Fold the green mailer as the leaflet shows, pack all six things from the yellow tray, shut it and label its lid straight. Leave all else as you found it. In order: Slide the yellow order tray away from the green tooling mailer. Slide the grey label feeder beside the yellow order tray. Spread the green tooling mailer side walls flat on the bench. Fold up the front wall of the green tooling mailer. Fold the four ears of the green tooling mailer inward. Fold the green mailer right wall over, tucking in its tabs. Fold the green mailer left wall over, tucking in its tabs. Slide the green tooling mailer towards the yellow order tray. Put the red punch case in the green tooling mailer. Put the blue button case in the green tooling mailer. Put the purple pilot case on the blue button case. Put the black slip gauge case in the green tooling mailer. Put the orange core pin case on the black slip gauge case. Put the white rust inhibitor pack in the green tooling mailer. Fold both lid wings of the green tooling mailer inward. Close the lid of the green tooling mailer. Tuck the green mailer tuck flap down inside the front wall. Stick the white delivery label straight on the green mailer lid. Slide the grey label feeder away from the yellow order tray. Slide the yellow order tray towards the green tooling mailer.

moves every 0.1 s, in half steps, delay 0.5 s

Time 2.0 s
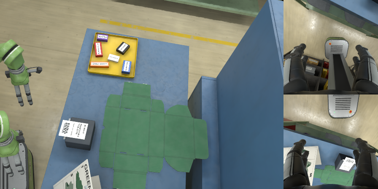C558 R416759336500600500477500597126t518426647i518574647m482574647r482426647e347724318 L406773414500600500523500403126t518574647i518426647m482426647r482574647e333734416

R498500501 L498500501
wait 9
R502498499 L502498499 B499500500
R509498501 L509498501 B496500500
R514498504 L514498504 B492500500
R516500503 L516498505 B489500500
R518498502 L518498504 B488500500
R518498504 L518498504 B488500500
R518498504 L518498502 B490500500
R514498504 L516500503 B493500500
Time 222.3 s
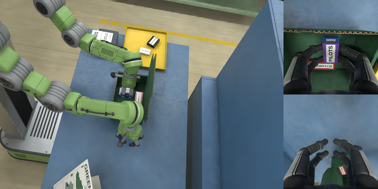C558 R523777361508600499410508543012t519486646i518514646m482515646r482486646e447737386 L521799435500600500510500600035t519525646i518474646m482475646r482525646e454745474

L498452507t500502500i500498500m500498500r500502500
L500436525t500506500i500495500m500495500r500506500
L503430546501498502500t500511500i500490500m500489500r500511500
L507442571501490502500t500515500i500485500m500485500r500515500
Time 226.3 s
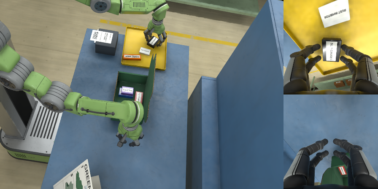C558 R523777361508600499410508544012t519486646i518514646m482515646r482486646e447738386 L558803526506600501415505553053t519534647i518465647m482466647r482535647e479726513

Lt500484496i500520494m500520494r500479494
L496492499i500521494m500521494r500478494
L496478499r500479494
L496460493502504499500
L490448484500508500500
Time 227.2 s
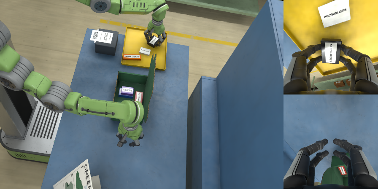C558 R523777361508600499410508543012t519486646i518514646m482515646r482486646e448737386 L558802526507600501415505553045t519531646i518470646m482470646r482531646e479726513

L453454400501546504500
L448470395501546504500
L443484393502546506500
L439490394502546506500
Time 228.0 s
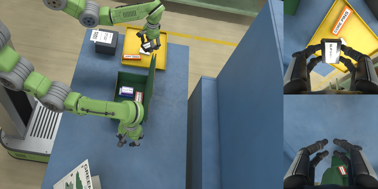C558 R523777361508600499410508543012t519486646i518514646m482515646r482486646e448737386 L546781495505600500450503586045t519531646i518470646m482470646r482531646e468738500

L444494396499540504500
L454496402499532504500
L466500406501520502500
L478500410
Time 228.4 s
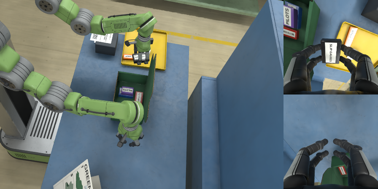C558 R523777361508600499410508543012t519486646i518514646m482515646r482486646e448737386 L534780473503600500482501598045t519531646i518470646m482470646r482531646e461742490

L485502412498502501500
L488502413
L488502413
L486500416
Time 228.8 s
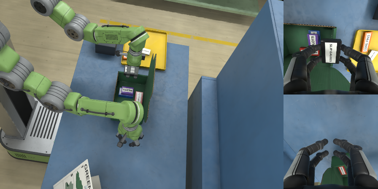C558 R523777361508600499410508543012t519486646i518514646m482515646r482486646e448737386 L523780450500600500508500600045t519531646i518470646m482470646r482531646e456742481

L488500428
L492500450
L495498472
L497498491
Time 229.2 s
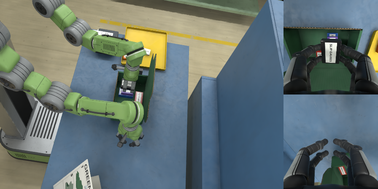C558 R523777361508600499410508543012t519486646i518514646m482515646r482486646e448737386 L521781431500600501510499599045t519531646i518470646m482470646r482531646e457739471

hold
hold
hold
L499510503
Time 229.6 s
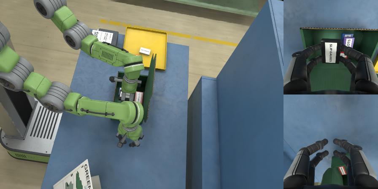C558 R523777361508600499410508543012t519486646i518514646m482515646r482486646e448737386 L519782417500600501510499599045t519531646i518470646m482470646r482531646e459735463

L498526501
L496544501
L499556503
L497564503
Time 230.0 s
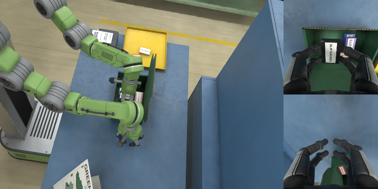C558 R523777361508600499410508543012t519486646i518514646m482515646r482486646e448737386 L519782416500600500510500600045t519531646i518470646m482470646r482531646e459734462

L497564503
L497554503
L499540503
L499524503
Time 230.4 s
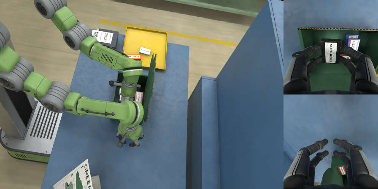C558 R523777361508600499410508543012t519486646i518514646m482515646r482486646e448737386 L519789416500600500510500599045t519531646i518470646m482470646r482531646e458735463

L497512503
L497504503
hold
hold
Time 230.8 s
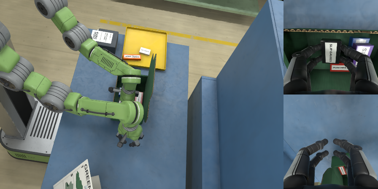C558 R523777361508600499410508543012t519486646i518514646m482515646r482486646e448737386 L519802416499600500510500600045t519531646i518470646m482470646r482531646e458737463

Lt500489498i500515497m500515497r500484497
L497498503t500496499i500505499m500505499r500495499
L497496503t500501500i500499500m500499500r500501500
L497490503t500501500i500499500m500499500r500501500
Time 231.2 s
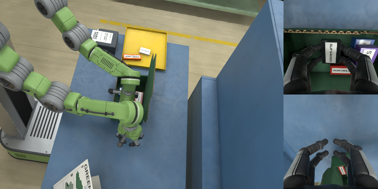C558 R523776361508600499410508543012t519486646i518514646m482515646r482486646e448737386 L519804416500600500510500600045t519531646i518470646m482470646r482531646e458737463

L499470503t500502500i500498500m500499500r500501500
L499448504t500502500i500498500m500498500r500502500
L498428513t500503500i500497500m500497500r500503500
L500418525i500496500m500496500
L503420547r500502500
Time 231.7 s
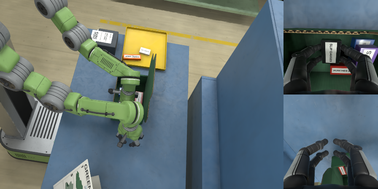C558 R523777361508600499410508543012t519486646i518514646m482515646r482486646e448737386 L519804416500600500510500600048t519532646i518469647m482469646r482533647e457737463

L507436571
L512458597503498501500
L515476613503496501500
L514490624501496502500
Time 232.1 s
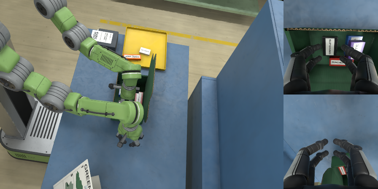C558 R523777361508600499410508543012t519486646i518514646m482515646r482486646e448737386 L520792417501600499510501600053t519535646i518466647m482467646r482535647e457737464

L516498628501496502500
L516500628503496501500
L516502628503494501500
L513510626
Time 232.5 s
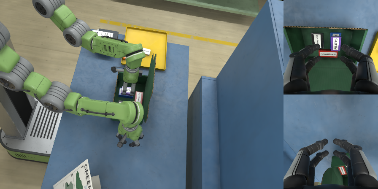C558 R523777361508600499410508543012t519486646i518514646m482515646r482486646e448737386 L521781433501600499509500600056t519536646i518464647m482464646r482536647e457739470

L511518625503496501500
L506524618503496501500
L504526606502496499500
L500524580502496499500
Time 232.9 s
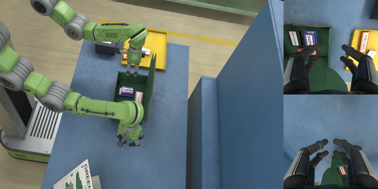C558 R523777361508600499410508543012t519486646i518514646m482515646r482486646e448737386 L525780460501600499506501600056t519536646i518464647m482464646r482536647e456743483

L500516555
L499506528
hold
L498498501
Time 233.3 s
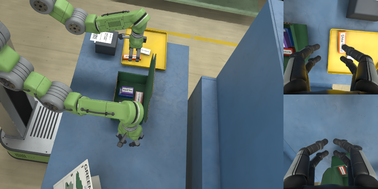C558 R523777361508600499410508543012t519486646i518514646m482515646r482486646e448737386 L527784485500600499503501600056t519536646i518464647m482464646r482536647e454745494

hold
Le503484501
hold
L497506499498498501500t500495500i500505500m500505500r500495500
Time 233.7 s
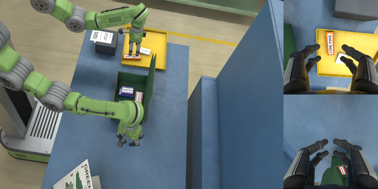C558 R523777361508600499410508543012t519486646i518514646m482515646r482486646e448737386 L527787495500600500501500600056t519536646i518464647m482464646r482536647e453747499

L498518501500496500500
L498534501500494500500t500495500i500505500r500495500
L499550498500492500500t500495500i500505500m500504500r500495500
L499556498i500505500m500504500r500495500
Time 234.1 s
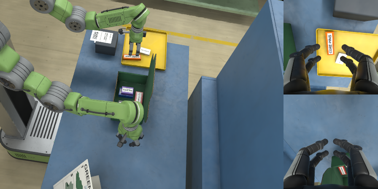C558 R523777361508600499410508543012t519486646i518514646m482515646r482486646e448737386 L527787495500600500501500600056t519536646i518464647m482464646r482536647e453747499

L498550501499496498500t500495500i500505500m500504500r500495500
L496540501t500496500i500505500m500504500r500495500
L498528501t500496500i500505500m500504500r500495500
L498516501t500496500i500505500m500504500r500495500
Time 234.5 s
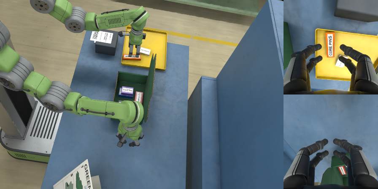C558 R523777361508600499410508543012t519486646i518514646m482515646r482486646e448737386 L527793495499600500498500600046t519531646i518469647m482469646r482531647e452748499

L498506501t500496500i500505500m500504500r500495500
Lt500496500i500501500m500504500r500495500
Lt500501500m500500501r500500499
Lt500495498i500509497m500506498r500492497
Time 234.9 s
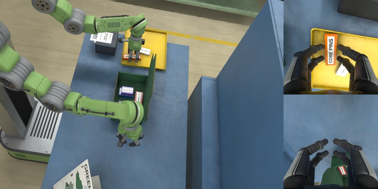C558 R523777361508600499410508543012t519486646i518514646m482515646r482486646e448737386 L527803495499600500495500600034t519525646i518475647m482474646r482525647e451751499

L498498501t500490496i500517494m500514495r500485494
L498488501t500486495i500522492m500520493r500479493
L498472501r500480493
L497456492i500520493
L496442482500502500500r500481493
L495432461500506500500
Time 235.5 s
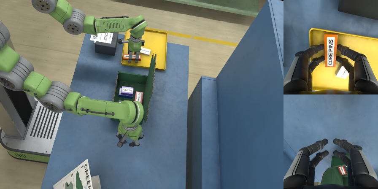C558 R523777361508600499410508543012t519486646i518514646m482515646r482486646e448737386 L527804495500600500495500600029t519522646i518477647m482477647r482522646e450751499

L494426439500508500500
L493430418501510502500
L492444401501510502500
L491462391500510500500
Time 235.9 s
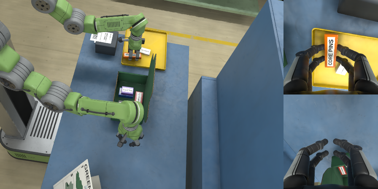C558 R523777361508600499410508543012t519486646i518514646m482515646r482486646e448737386 L527800494500600500495500600027t519521646i518478646m482478646r482521646e451750499

L489478386500510500500
L489488386498510501500
L489492394498508501500
L488496401
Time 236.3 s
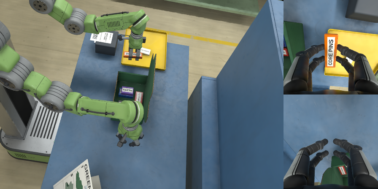C558 R523777361508600499410508543012t519486646i518514646m482515646r482486646e448737386 L526785482500600500501500600027t519521646i518478646m482478646r482521646e453746494

L486500408
L485502412
L488502413
L488502415
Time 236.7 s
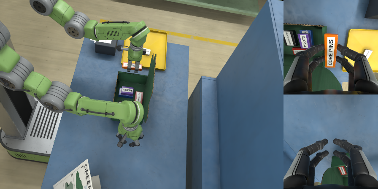C558 R523777361508600499410508543012t519486646i518514646m482515646r482486646e448737386 L525780458500600501508499600027t519521646i518478646m482478646r482521646e456742483

L487502418
L489502430
L492500450
L495498472
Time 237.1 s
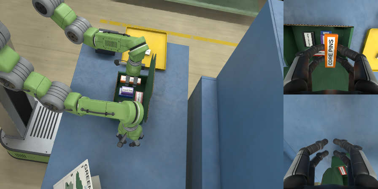C558 R523777361508600499410508543012t519486646i518514646m482515646r482486646e448737386 L523780437500600501510499600027t519521646i518478646m482478646r482521646e458739473

hold
L498498501
hold
hold
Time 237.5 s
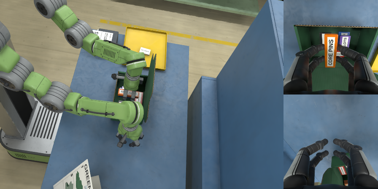C558 R523777361508600499410508543012t519486646i518514646m482515646r482486646e448737386 L521781420499600501510499600027t519521646i518478646m482478646r482521646e460734464

L497512503
L497530503
L499552503
L499562503
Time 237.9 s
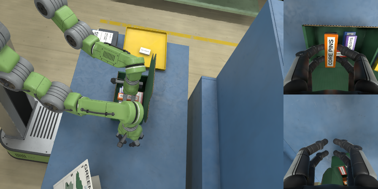C558 R523777361508600499410508543012t519486646i518514646m482515646r482486646e448737386 L521782416500600500510500600027t519521646i518478646m482478646r482521646e460732462

L497560503
L499548503
L497532503
L497514503
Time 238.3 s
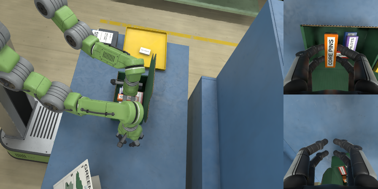C558 R523777361508600499410508543012t519486646i518514646m482515646r482486646e448737386 L521785416500600500510500600027t519521646i518478646m482478646r482521646e460733462

L497504503
hold
hold
hold
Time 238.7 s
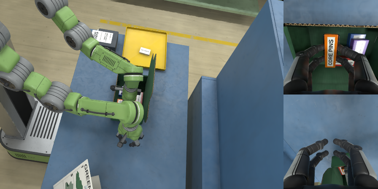C558 R523777361508600499410508543012t519486646i518514646m482515646r482486646e448737386 L521797416499600500510500600027t519521646i518478646m482478646r482521646e459735462

L499496503t500493498i500510497m500510497r500490497
L499494503t500501500i500501500m500501500r500499500
L499490503i500499500m500499500r500501500
L497488503t500501500i500499500m500499500r500501500
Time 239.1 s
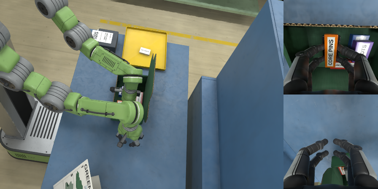C558 R523777361508600499410508543012t519486646i518514646m482515646r482486646e448737386 L521800416500600500510500600027t519521646i518478646m482478646r482521646e459735463

L497474503t500501500i500498500m500498500r500502500
L498456507t500503500i500498500m500498500r500502500
L501436521t500509500i500491500m500492500r500509500
L503428539t500514500i500486500m500486500r500514500
L505436566501502502500t500513500i500486500m500487500r500514500
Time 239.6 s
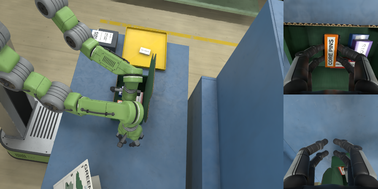C558 R523777361508600499410508543012t519486646i518514646m482515646r482486646e448737386 L521799416500600500510500600030t519523646i518477647m482476646r482523646e459735463

L508454592i500491500m500491500
L510474611503504501500r500505500
L511488621503506501500
L512496625501506502500
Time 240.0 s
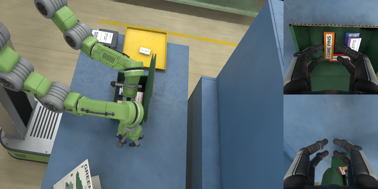C558 R523777361508600499410508543012t519486646i518514646m482515646r482486646e448737386 L521789418500600500510500600042t519529646i518471647m482471646r482528647e459736464

L513500626501506502500
L516502628503506501500
L519502625503506501500
L528506621502506499500
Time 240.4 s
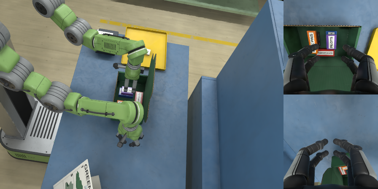C558 R523777361508600499410508543012t519486646i518514646m482515646r482486646e448737386 L523780438501600499512500599063t519540646i518460647m482461646r482539647e458739472

L539512616502506499500
L550518612503506501500
L557518607502506499500
L557520599501506497500
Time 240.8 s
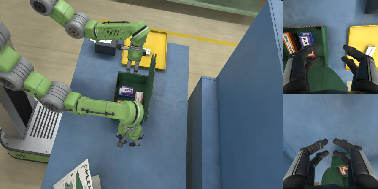C558 R523777361508600499410508543012t519486646i518514646m482515646r482486646e448737386 L526780464500600499517501599064t519540646i518460647m482460646r482540647e456742485

L552518590501504497500
L541512571501504497500
L527506548
L512502523
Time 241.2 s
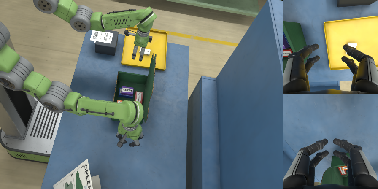C558 R523777361508600499410508543012t519486646i518514646m482515646r482486646e448737386 L535783488499600500521501598064t519540646i518460647m482460646r482540647e460741495

hold
hold
L497498499500500500500
hold
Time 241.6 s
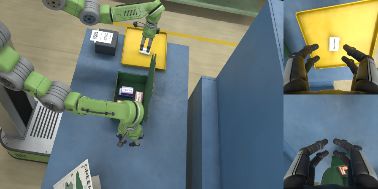C558 R523777361508600499410508543012t519486646i518514646m482515646r482486646e447737386 L545787505499600500525500597064t519540646i518460647m482460646r482540647e468737503

hold
hold
hold
L495496497
